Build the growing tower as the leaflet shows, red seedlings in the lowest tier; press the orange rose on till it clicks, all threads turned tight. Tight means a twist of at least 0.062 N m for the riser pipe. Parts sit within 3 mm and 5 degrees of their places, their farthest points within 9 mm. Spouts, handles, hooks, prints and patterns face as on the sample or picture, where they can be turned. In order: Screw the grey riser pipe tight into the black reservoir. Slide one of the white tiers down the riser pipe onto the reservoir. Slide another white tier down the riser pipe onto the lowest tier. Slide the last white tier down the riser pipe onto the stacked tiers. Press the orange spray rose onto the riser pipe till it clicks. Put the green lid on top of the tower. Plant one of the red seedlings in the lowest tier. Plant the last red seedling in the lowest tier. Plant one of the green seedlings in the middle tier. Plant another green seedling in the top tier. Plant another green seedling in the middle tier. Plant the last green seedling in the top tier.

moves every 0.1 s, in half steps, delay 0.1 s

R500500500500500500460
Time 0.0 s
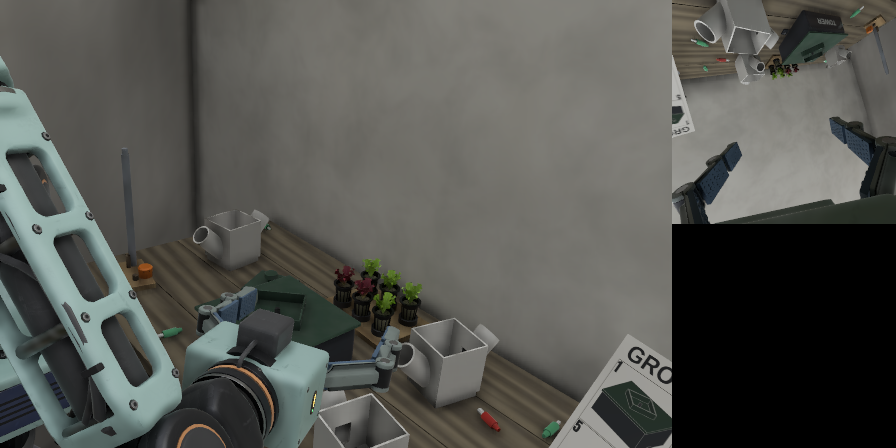C523 R503582378531518593405495532138e432505349

R493500511498494501460
R481500527494486502460
R468500552488474502460
R456500573482462504460
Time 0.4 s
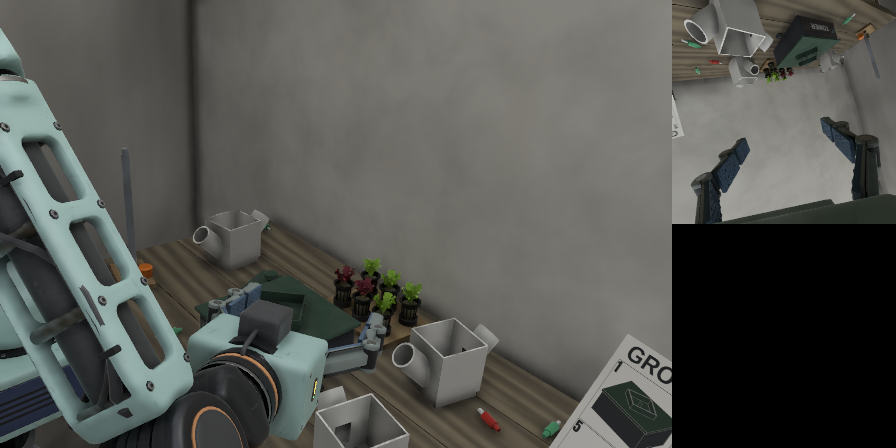C523 R499582384520522595403496522104e434503353

R447500584480454502460
R439500591477448501471
R435500594477446499500e510464564
R436500596476446497500e504466566
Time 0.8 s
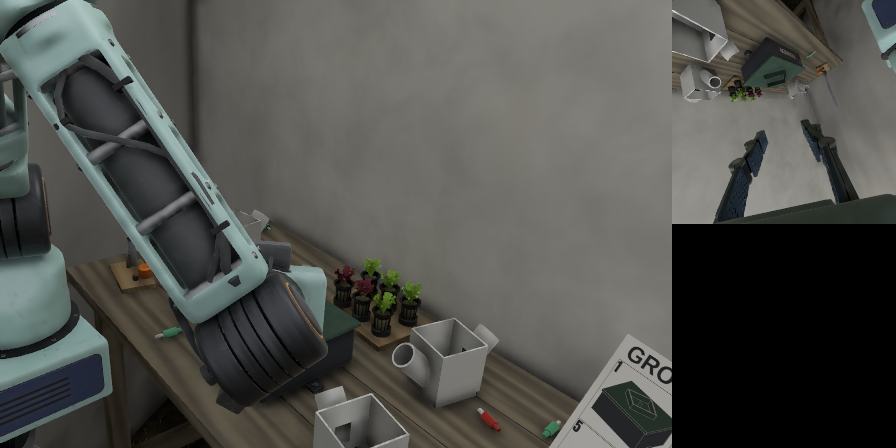C523 R486582404485538591401496485060e437495366

R438500595477448495500
R437500598479446492500
R436500596480446490500
R436500596479444488500
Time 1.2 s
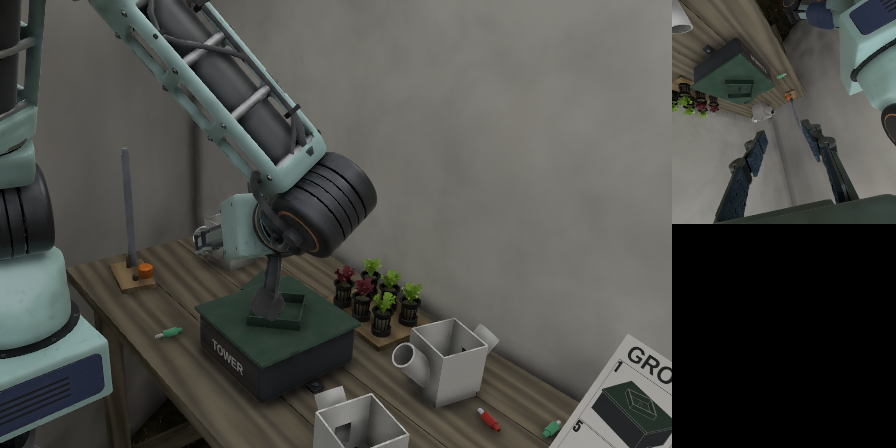C523 R472582425454554570415496448060e436488383

R436500596481446485500
R435500598484446482500
R434498603485444480500
R437498600487444479500
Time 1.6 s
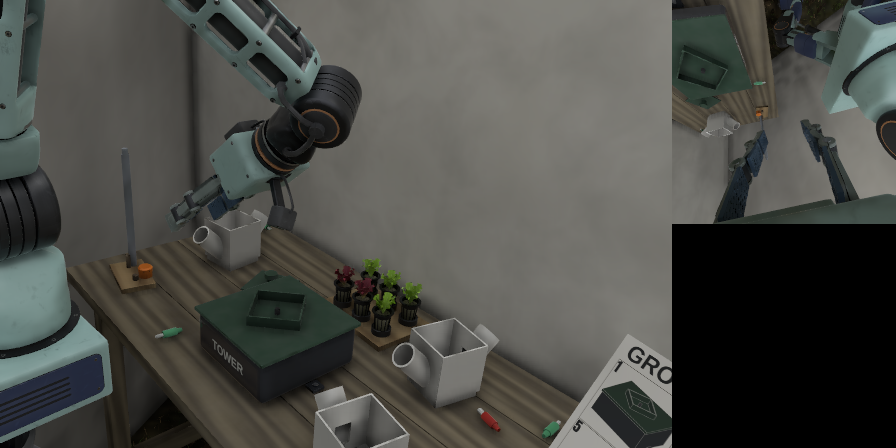C523 R458582447439570538444496417060e430483401

R437498600491444478500e485496538
R436498602495444477500
R435496607497442476500
R434496609498442475500
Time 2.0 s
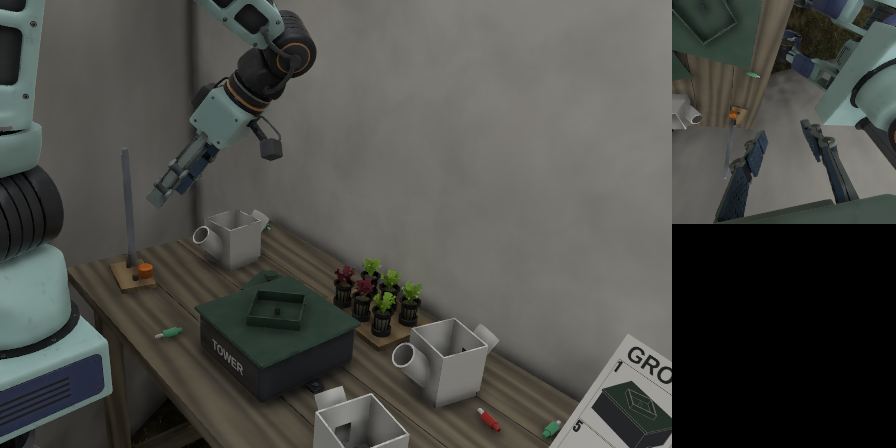C523 R443581470443582505485496401060e430483408

R439496605503444476500
R439494605507444477500
R436494610511442476500
R438496608512444477500
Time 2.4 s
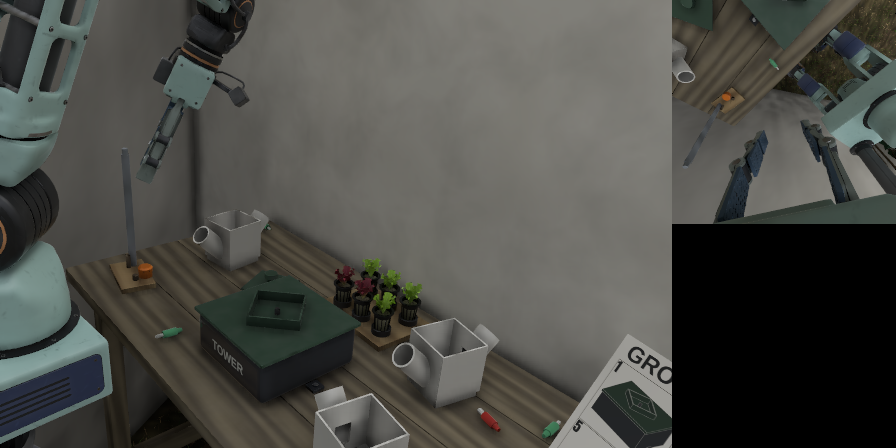C523 R429581493463592486529497404060e442488420

R436496608514442479500e533536597
R438496610517444480500e515538600
R438496610519442481500e496536600
R440496609522442483500e481536594
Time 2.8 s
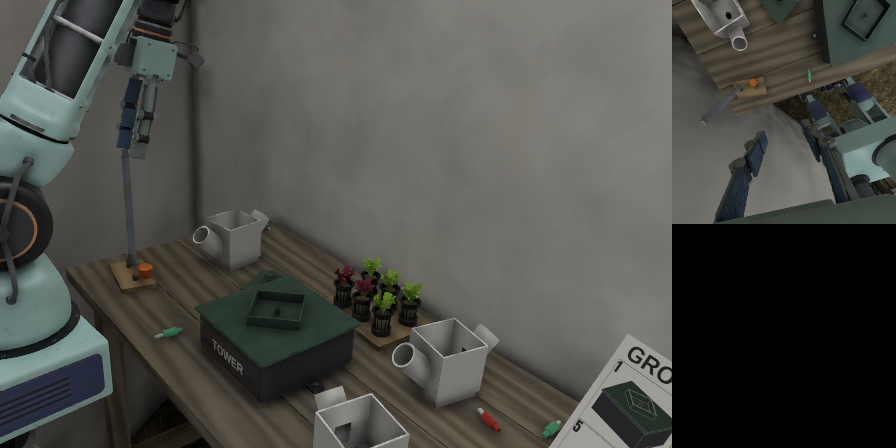C523 R414580517485598484568498427060e445496443

R441496607523444486500e474536584
R442496602524448488500e469536575
R455498583520458491500
R469500562515468495500
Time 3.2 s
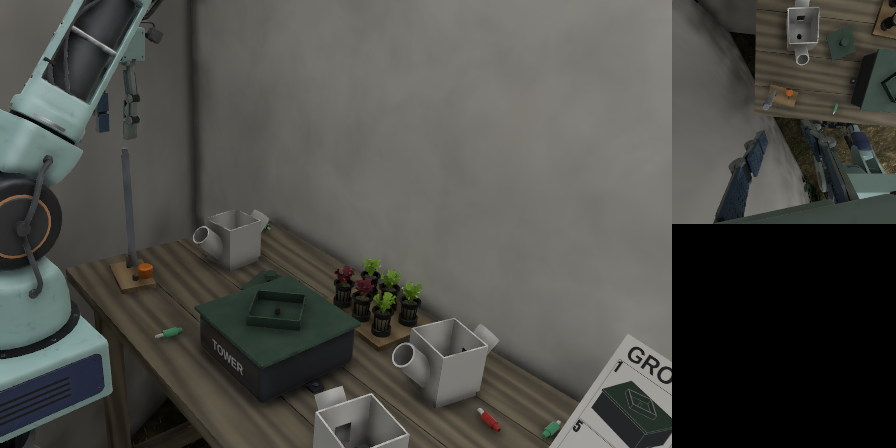C523 R401579538499600496591499458060e439504460

R486500536510482497500
hold
R503502503
R504502501
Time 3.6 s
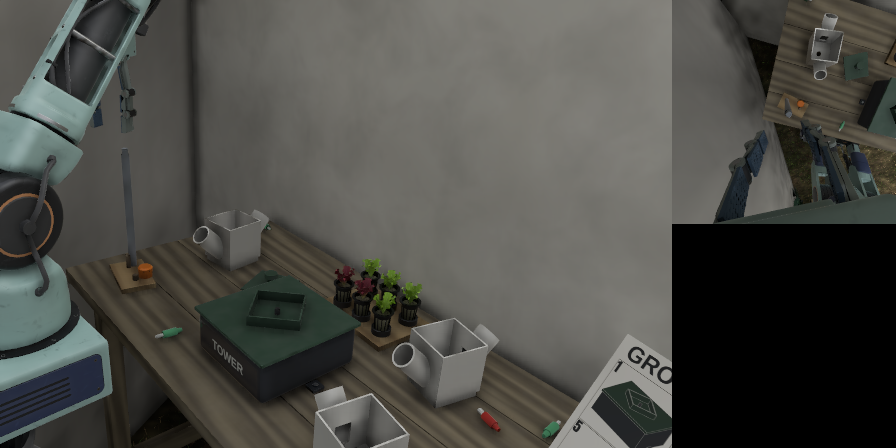C523 R399579543500600500594500466060e437505463

hold
hold
R510514497
R515532495
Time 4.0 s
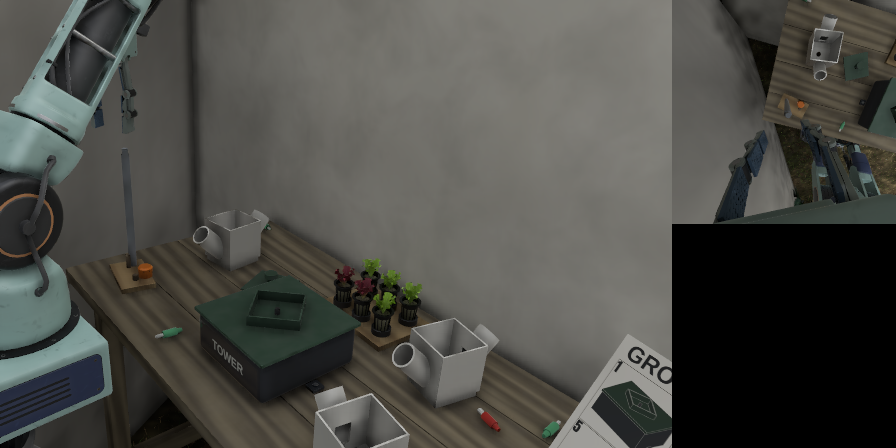C523 R400581542500600500594500465060e437505462

R518550496
R515562500
R509570503501500502500e519520513
R504572507e518524517
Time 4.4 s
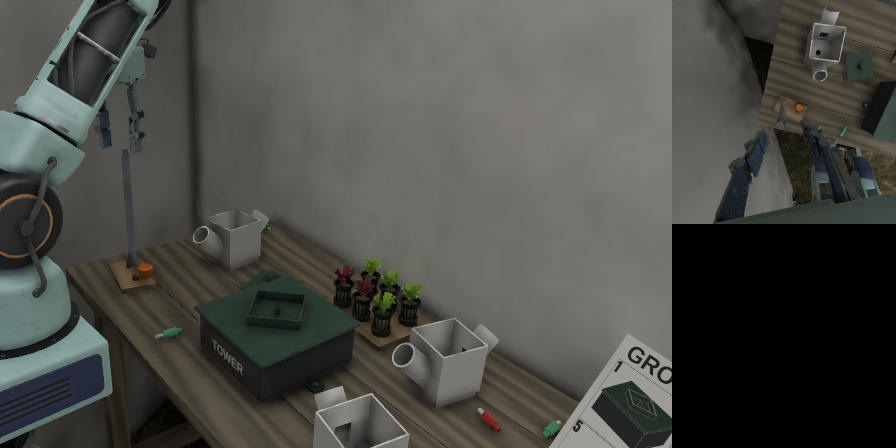C523 R403594542500600500594500465060e441508464

R503572510e511524522
R502568508e507524521
R502552506e507518515
R501538504e506514511
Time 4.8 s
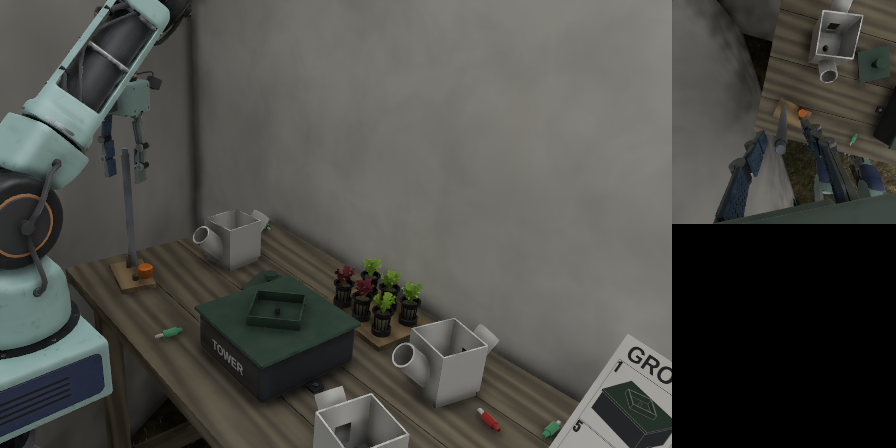C523 R404608544500600500594500466060e443513468

R501530504
R501524502
R501512502
hold
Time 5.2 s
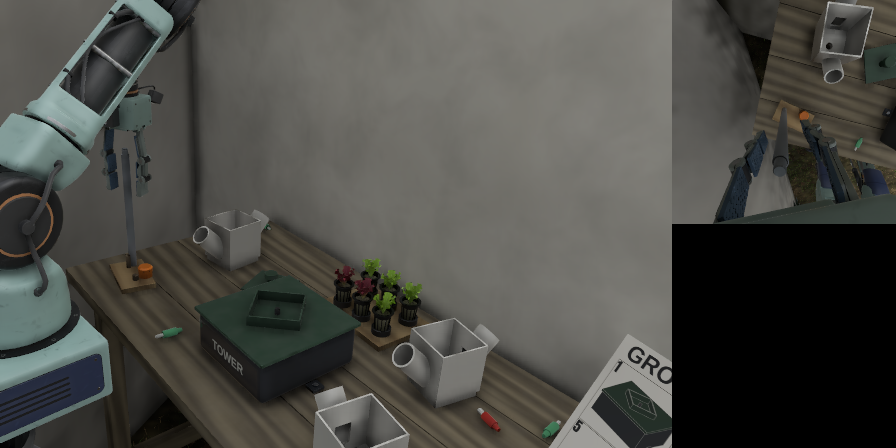C523 R404613544500600500594500465060e443515470

hold
R500500500500500500460
R500500500500500500460
R500500500500500500460
R500500500500500500460
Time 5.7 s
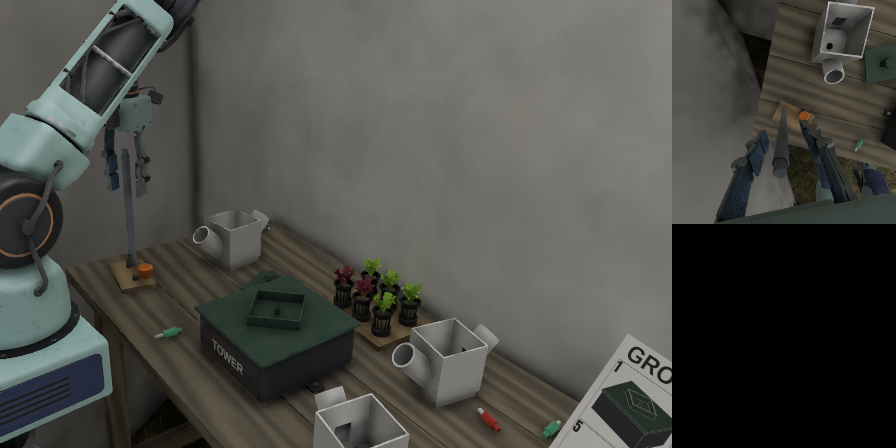C523 R404613544500600500594500466046e443515470

R500500500500500500461
hold
hold
hold
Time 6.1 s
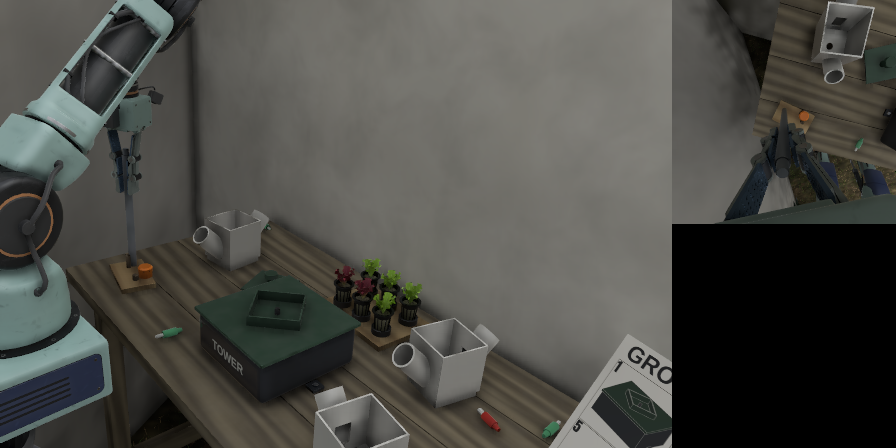C523 R404613544500600500594500465015e443515470

hold
hold
R500478500
R503458497
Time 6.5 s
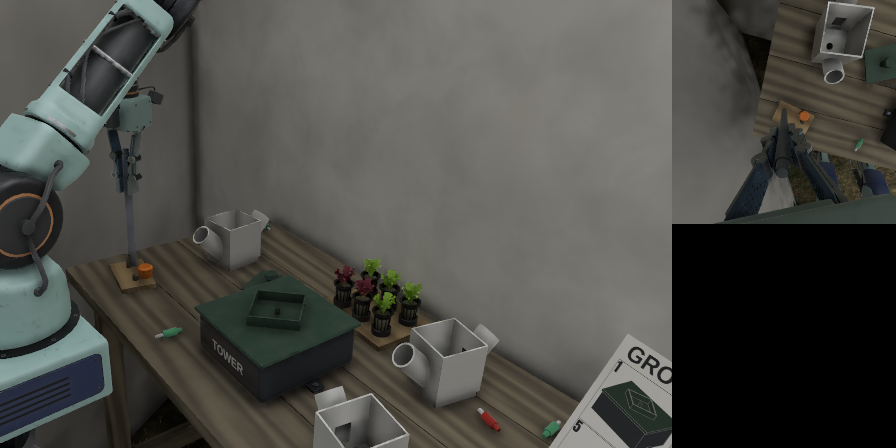C523 R404613544500600500594500466015e443514469

R515450487
R529450474
R554460453e527464441
R576470434499500498500e537460423
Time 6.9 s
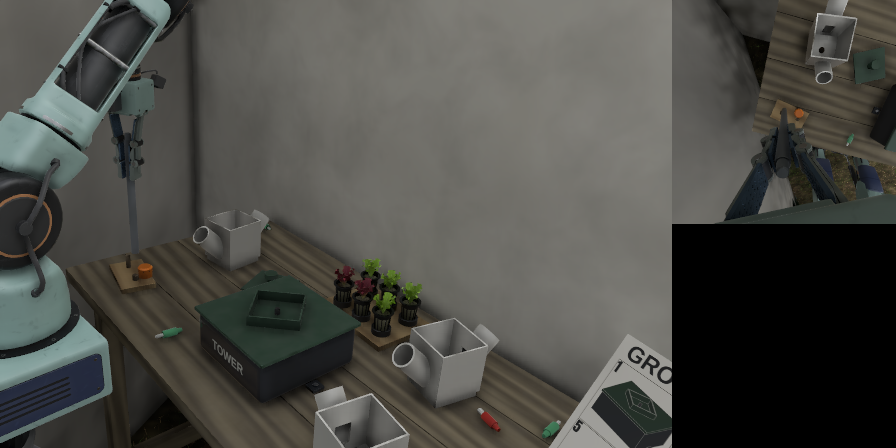C523 R408602540499600501594501465015e446507460

R587472424e535458413
R585470425
R585468425
R587468424
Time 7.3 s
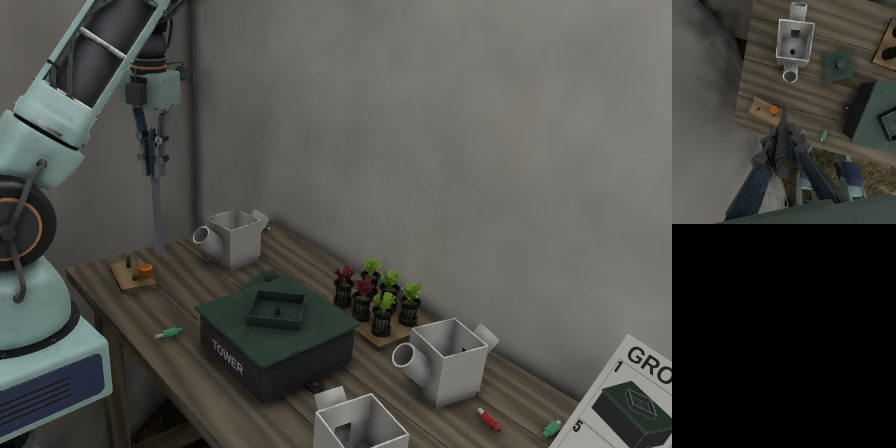C523 R427595524500600501594501465015e452498440

R587468424e505472417
R586470427497498499500e502478420
R586472427e495482424
R588472426497500499500e492484427
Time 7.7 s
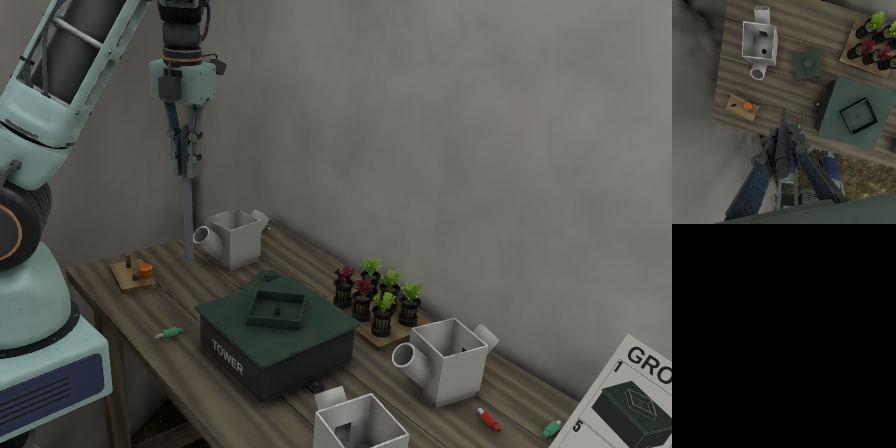C523 R446588508499600501594501466015e451492420

R589476424e491488432
R589480424497500499500e495494437
R589484424e498498442
R588490426497500499500e504502446
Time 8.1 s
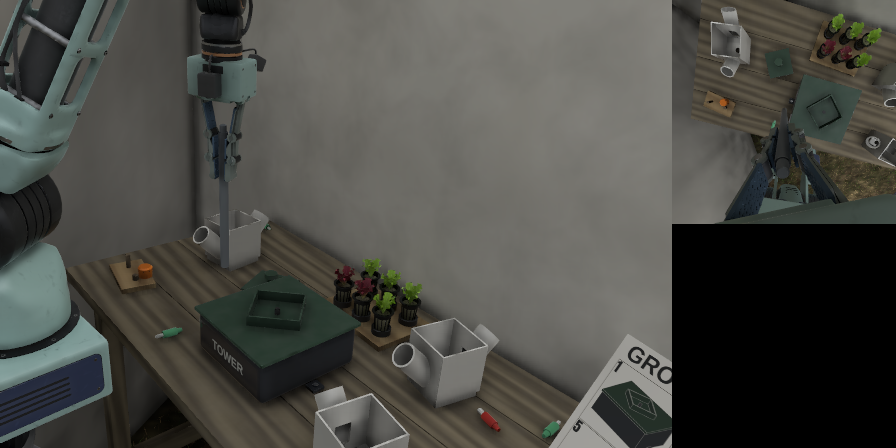C523 R466583491500600501594501466015e450490405

R583498430e508508451
R574502437
R556502451
R538502467497492499500
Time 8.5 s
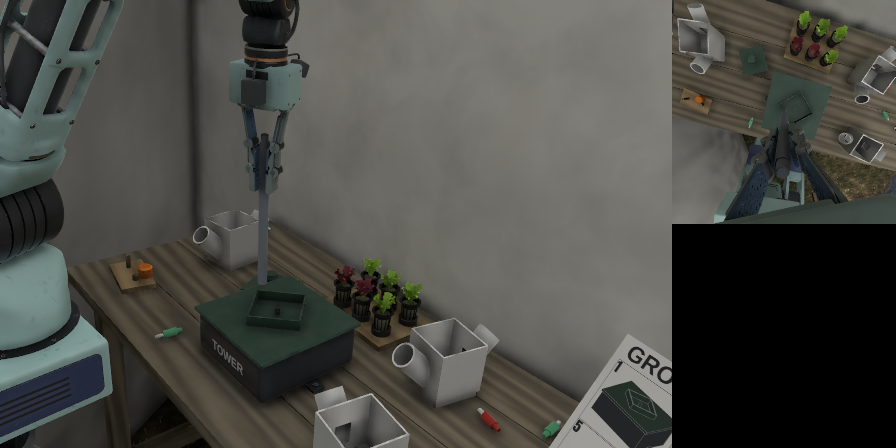C523 R483582476499600501594501466015e452492396

R520502483497458499500
R507502496499420498500
R501500502499402498500e556540472
R498498501500400500500
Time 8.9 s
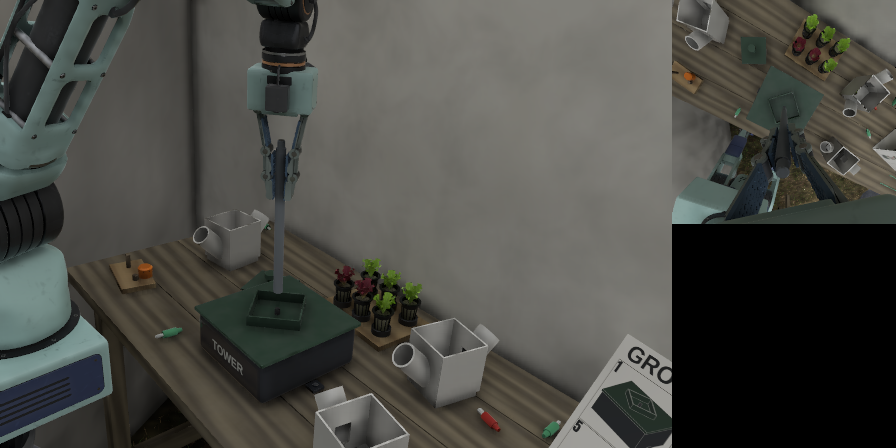C523 R487583473500600500600500507015e461498390

R500498500500402500500
R500500500500400500500
R500500500497400499500
R500500500497398499500e552552492
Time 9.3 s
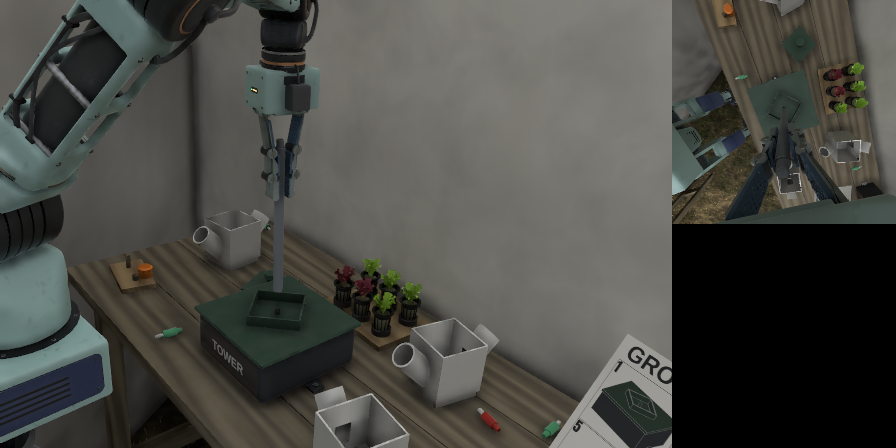C523 R487583473500600500567500574015e472507387

R500498500500400500500
R500500500500398500500
R500500500499400498500
R500500500499398498500
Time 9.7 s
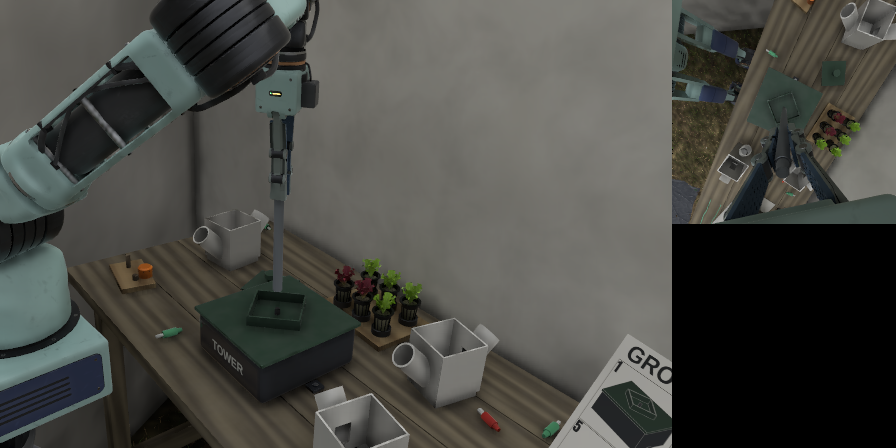C523 R487583473500600500497500600015e481519385

R500498500499398498500e537552505
R500498500497400499500
R500500500497398499500
R500500500500398500500
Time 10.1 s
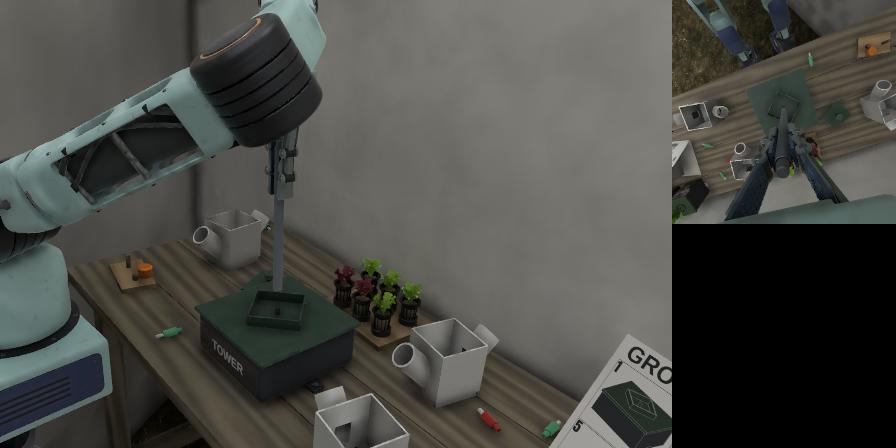C523 R487582473500600500428500570015e488529387

R500500500500398500500e526550511
R500500500499408498500
R500500500499442498500
R500500500500482500500
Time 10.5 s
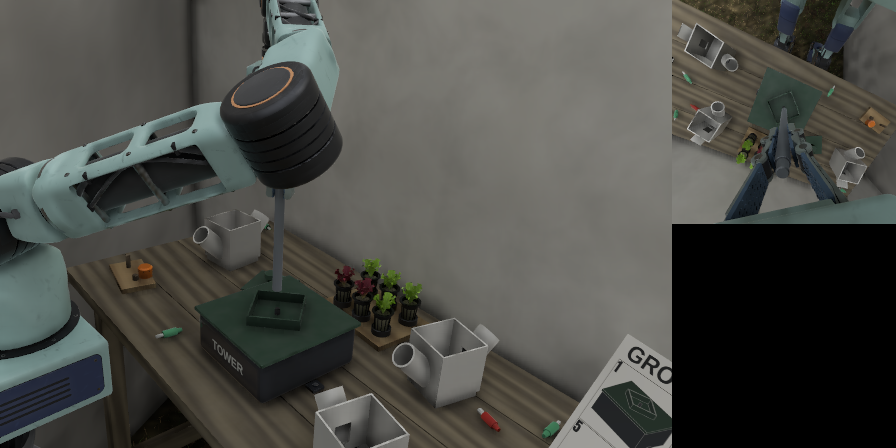C523 R487583473500600501400500506015e493538389

hold
hold
hold
R498514501499500498500
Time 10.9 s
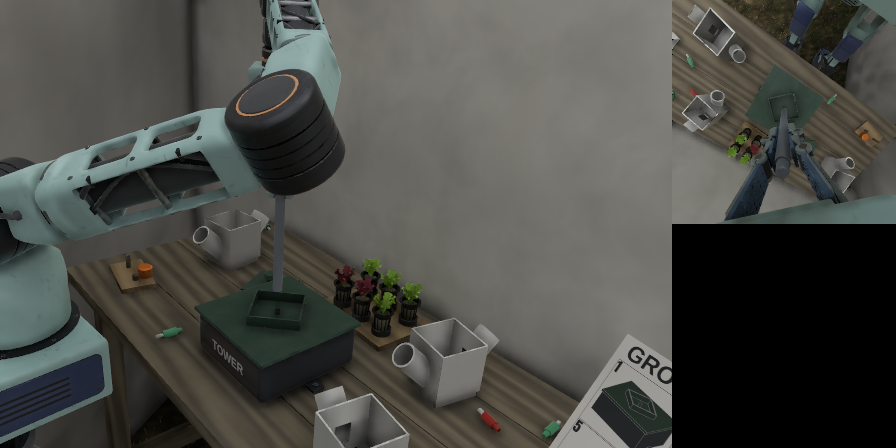C523 R487583473500600500400500503015e493538389

R497528499
R497532499499500498500e508520498
R498530501e506516500
R498526501e504510499
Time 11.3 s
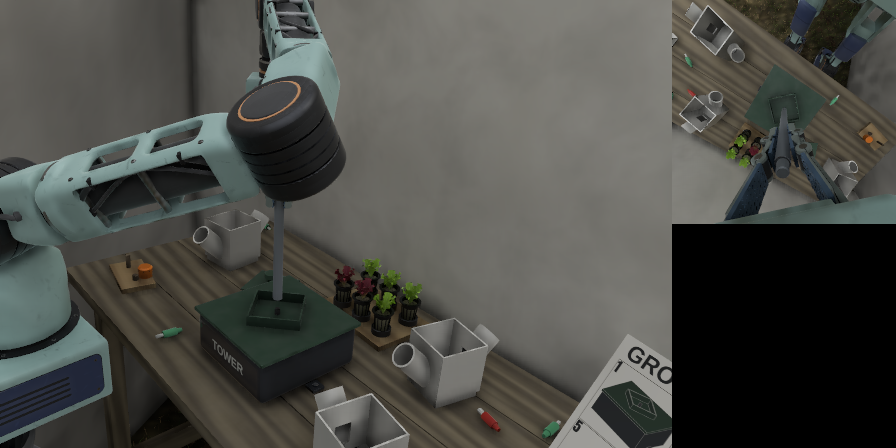C523 R486588473501600500400501503015e494541388

R500520500e504510499
R502518499
R500516500
R500510500
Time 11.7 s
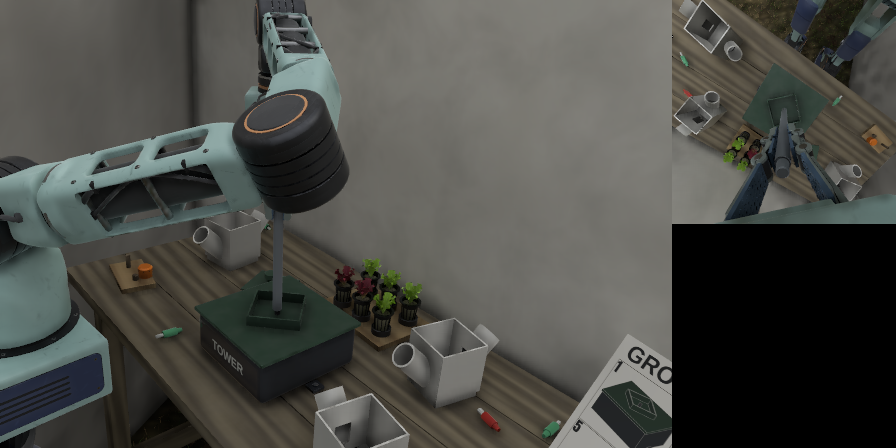C523 R487593474501600501400501503015e495542388

hold
hold
R494508495498544501500
R494506495498590501500e484462495
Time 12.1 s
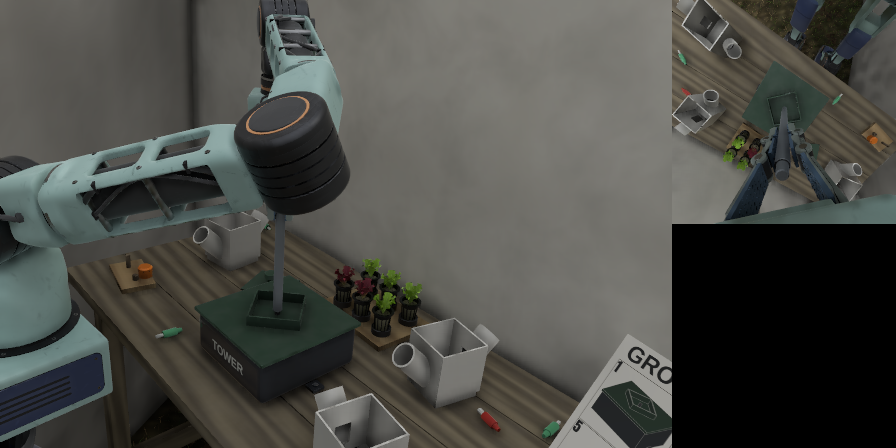C523 R487593474501600500400501508015e494541388

R492506496498608501500
R492506496499610503500e478454496
R492506494499610503500
R492506494499610504500e475456493
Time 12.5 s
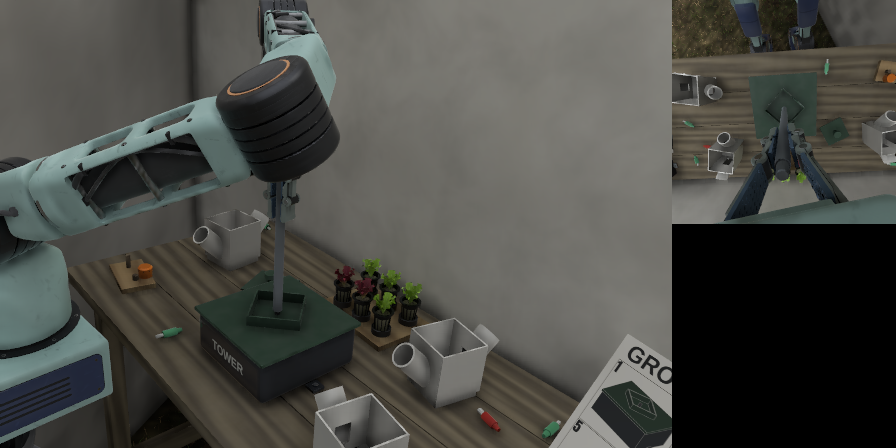C523 R487593474502600499436502576015e489530387

R494506494501612504500e475458493
R494506494501608504500e472458496
R496508495499610504500e468454500
R497508497499608504500e468454504
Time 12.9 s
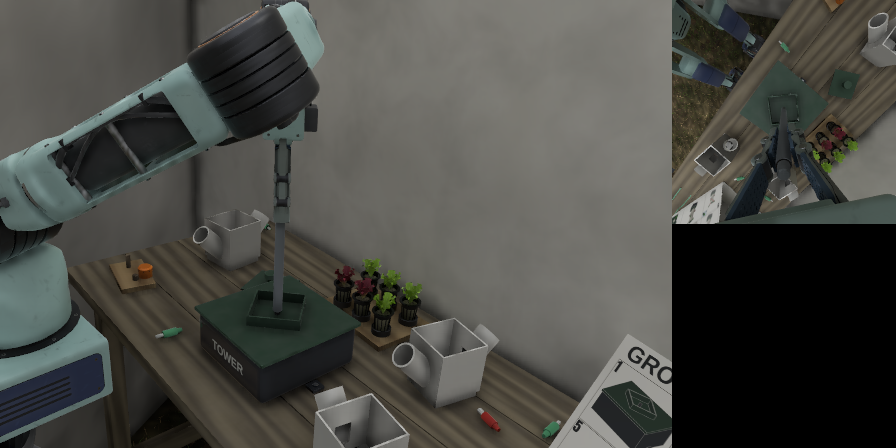C523 R488592474501600499513501599015e483520386

R497508499501612504500e466452505
R496508501501612504500e463452510
R495510504501608502500e460454513
R494510502501610502500e455452516
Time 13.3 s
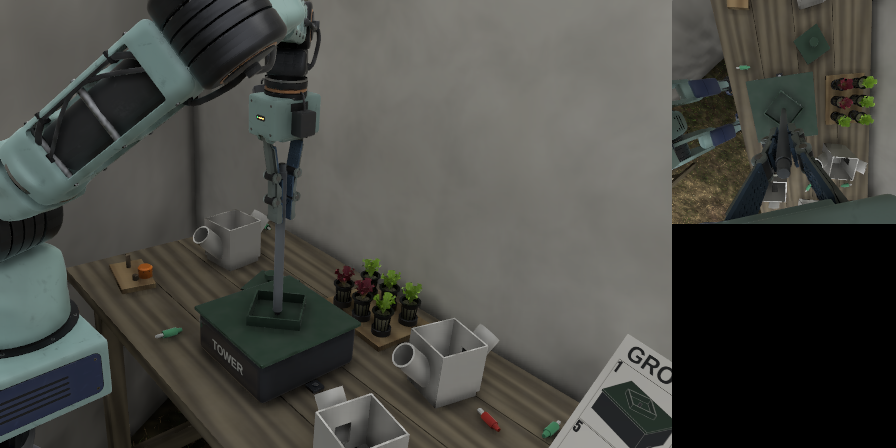C523 R488592473499600500581501558015e474510388

R492510501501610502500e451450518
R491512499501612502500e447450519
R492512496499610504500e446454521
R494512494499610504500e445456524
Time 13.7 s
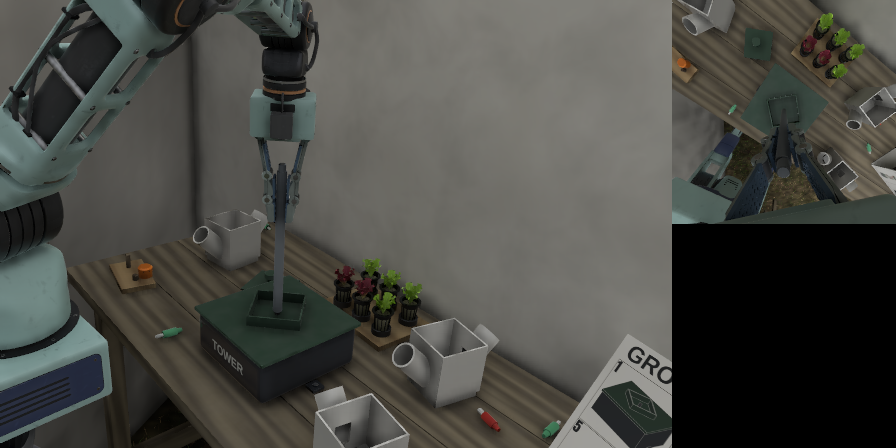C523 R487592473500600501598500480015e462499391

R496514493499612504500e446460528
R499514492499610503500e449464531
R502514493499608503500e452470534
R503514495499610503500e455474537
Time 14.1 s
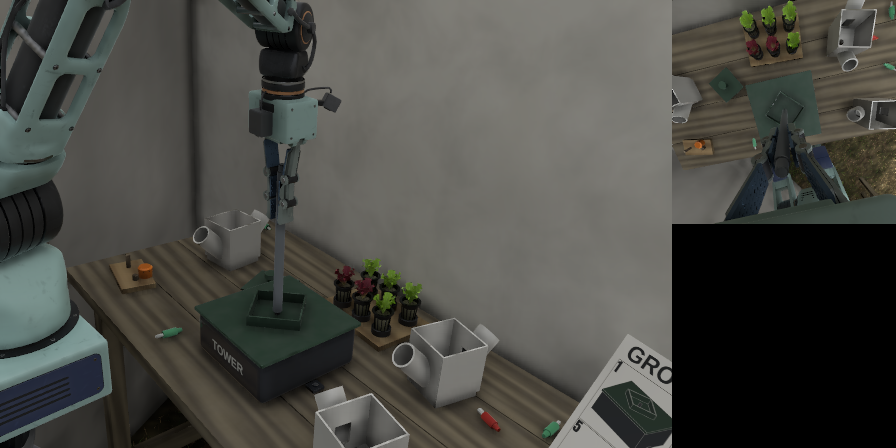C523 R487592473500600502551501414015e450490398

R501514497501610502500e459480536
R499514498501612502500e463482535
R497514497501610502500e465486530
R494512495503612501500e468488525
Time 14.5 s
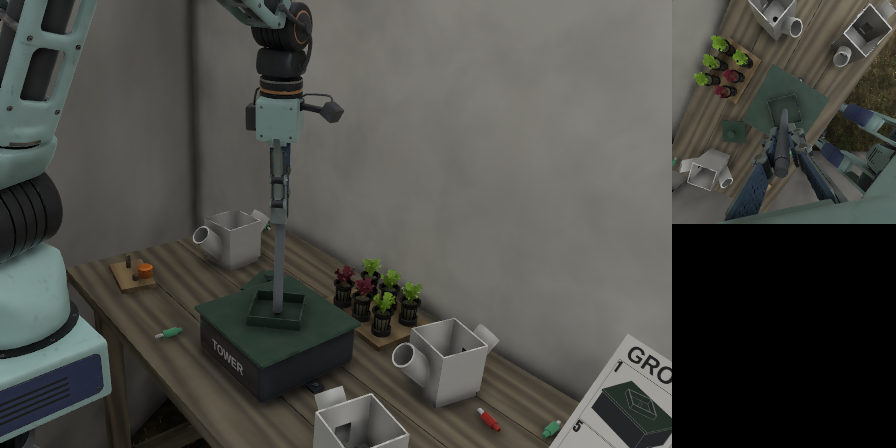C523 R487592474502600501472501404015e441486406

R496510495503612501500
R496508493503612501500
R496506493504608501500
R494506494504610501500
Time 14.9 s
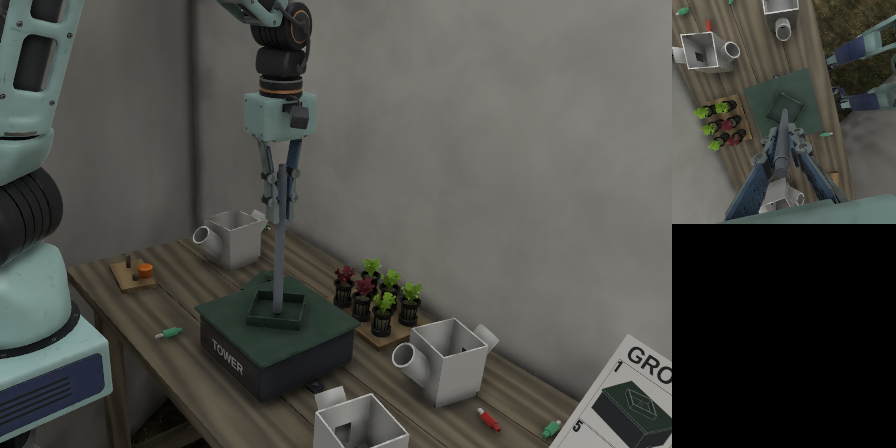C523 R487592474502600499411501455015e437485411

R494504494504612501500e485496507
R494502494502602499500
R494502494502564499500
R492502494502524499500
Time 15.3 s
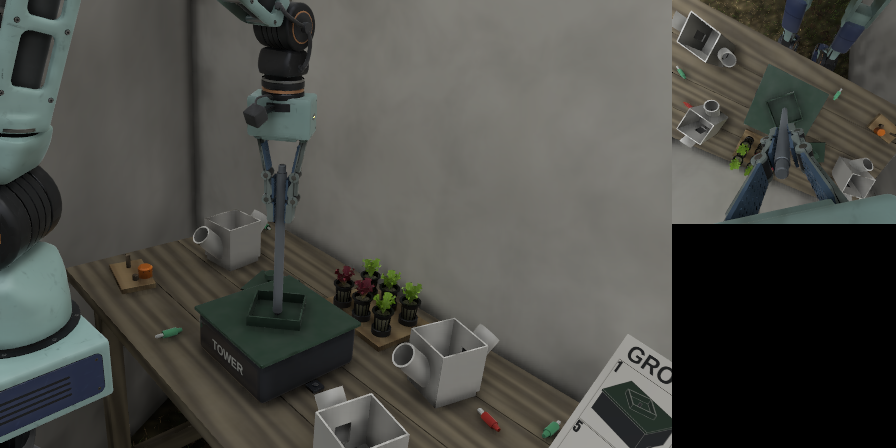C523 R487592474501600499404501529015e436485413

hold
hold
R492496494
R492492494
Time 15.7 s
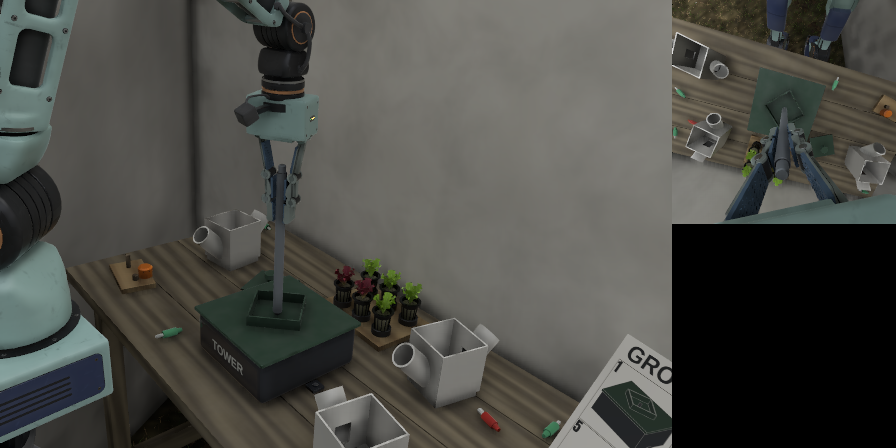C523 R487592474501600500406501533015e435484413

R492490494
hold
hold
R492490494500502500512
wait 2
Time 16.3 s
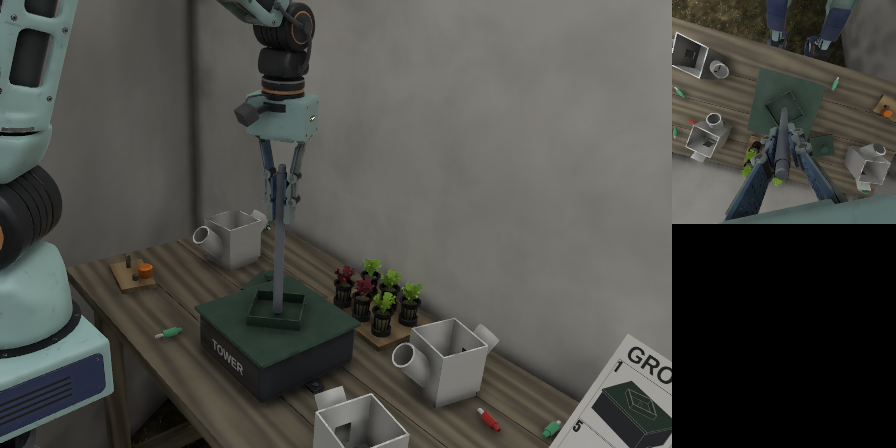C523 R487592474501600499406501534018e434484413

R497496499499500498500
hold
hold
R501500502500476500500
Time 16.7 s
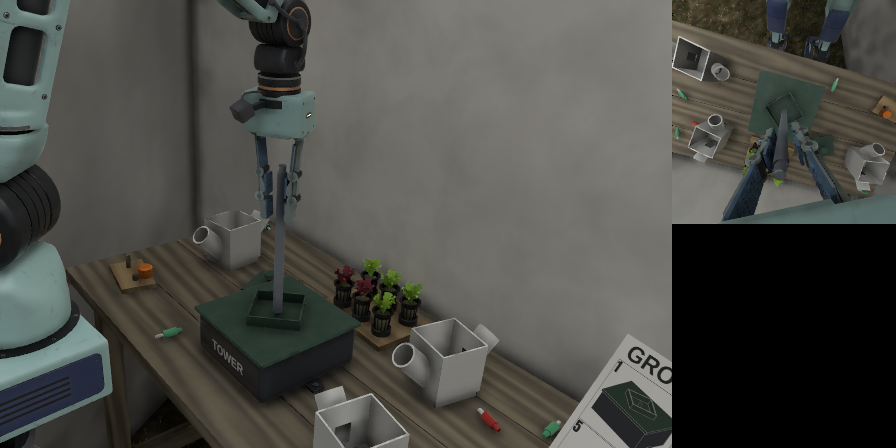C523 R486591473502600499406502534027e433484413

R501502502498434501500
R503502501499406503500
R501500502499398503500e519504486
R500500500498398501500
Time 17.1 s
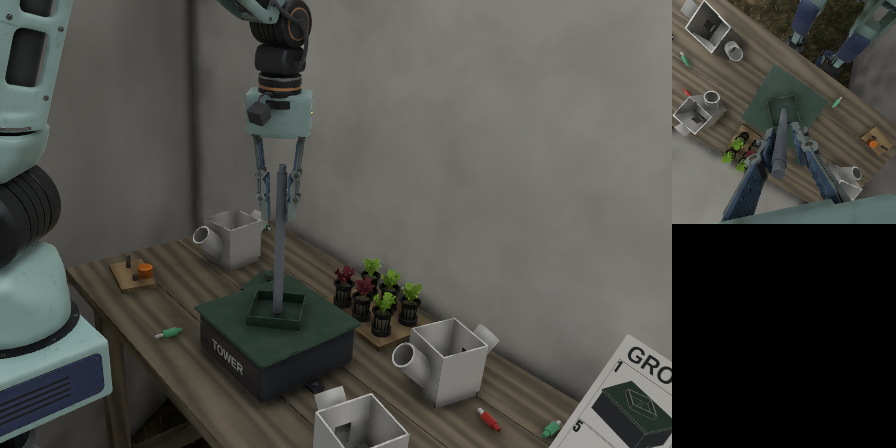C523 R486591474501600500402501482027e436484411

R500500500498398501500
R500500500500396500500e521506481
R501500502500396500500
R502500499500396500500
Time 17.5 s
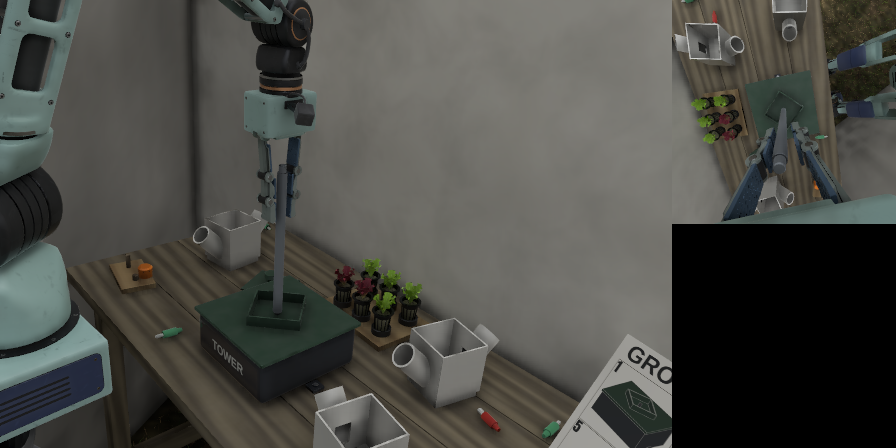C523 R487591474501600500443500418027e440485407

R501500502498396501500e533514477
R501500502498394501500
R502500499501398502500e543520470
R500500500500398500500
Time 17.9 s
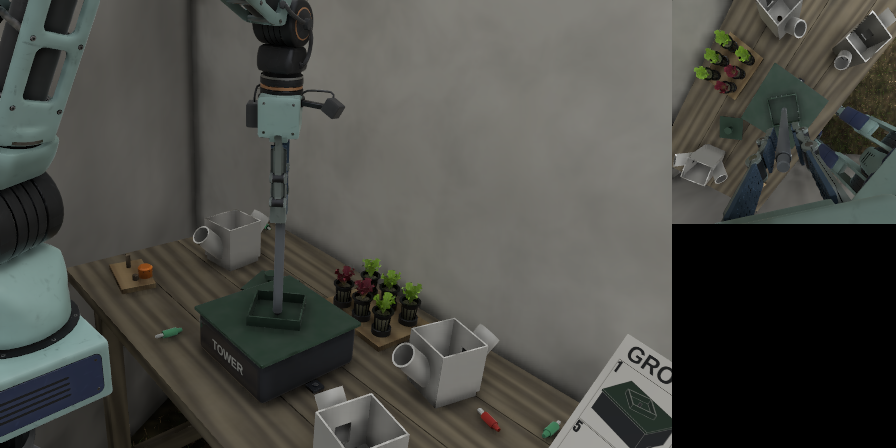C523 R487591474500600500518500402027e447489402

R500500500500398500500e549526468
R498500501498398501500
R500500500498398501500e553536469
R500498500499396498500
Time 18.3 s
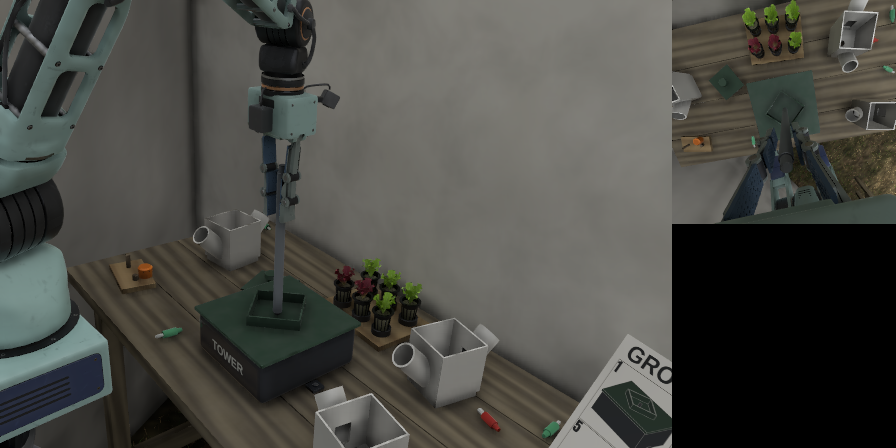C523 R487591474500600500583500443027e458495395

R502498499500398500500
R500500500500396500500e555546474
R501500502500398500500
R500500500499396498500
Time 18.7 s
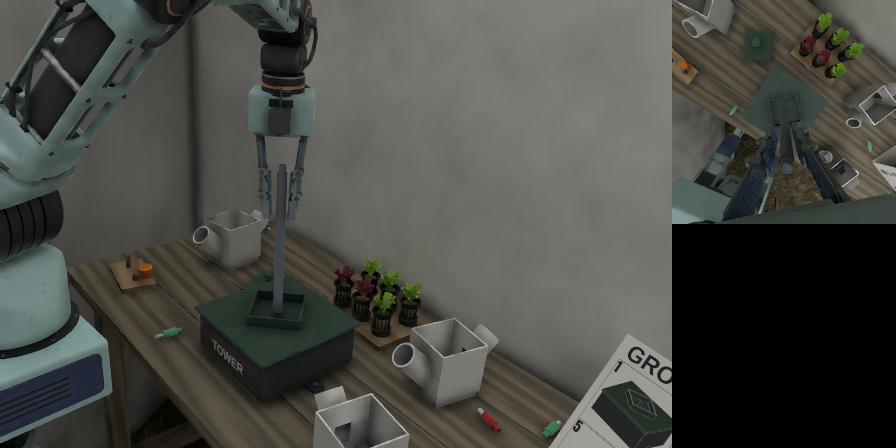C523 R487591474500600500598500518027e469505389

R500500500499396498500e548550485
R500500500499396498500
R500500500499396498500
R498500501497398499500e539550496
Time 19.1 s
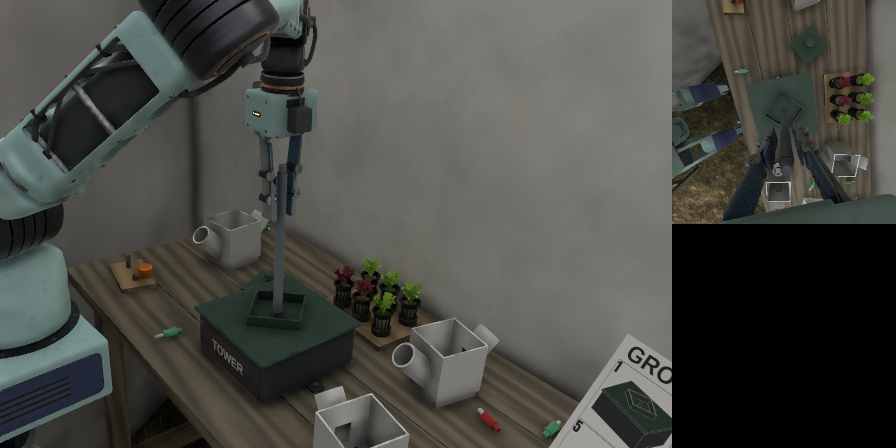C523 R487591474500600500556499583027e479515386

R500500500497400499500
R502500499498398501500
R499498498500396500500e532550500
R500500500499398498500
